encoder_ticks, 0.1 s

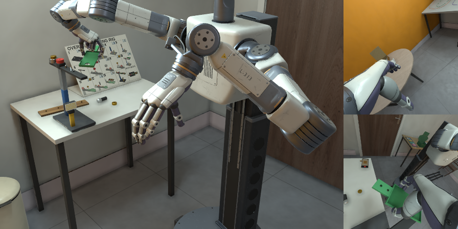R joints 114 3 104 84 34 97 -40, 338 -556 353, -8 -18 -98, -80 60 -5, 60, tips 15 9 125, 24 83 125, 6 84 125, -10 43 55, -22 42 50. L joints 69 64 -33 112 70 -99 35, 520 347 433, 0 0 -100, -100 0 0, 96, tips 15 12 123, 21 -106 124, 4 -106 125, -13 -107 122, -28 -104 102. Torso joints 712. Base. Camera 896 992 841, -48 -76 -45, -84 54 0
3341,2083,3235,3008,2431,3148,1596,60,15,9,125,24,83,125,6,84,125,-10,43,55,-22,42,50,2828,2778,1668,3322,2843,923,2441,96,15,12,123,21,-106,124,4,-106,125,-13,-107,122,-28,-104,102,712,0,0,2048

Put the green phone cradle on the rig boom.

3355,2053,3275,2988,2379,3121,1484,45,17,35,121,23,70,124,6,71,123,-10,43,55,-22,42,50,2828,2778,1669,3322,2844,924,2440,96,15,12,123,21,-106,124,4,-106,125,-13,-107,122,-28,-104,102,712,0,0,2048
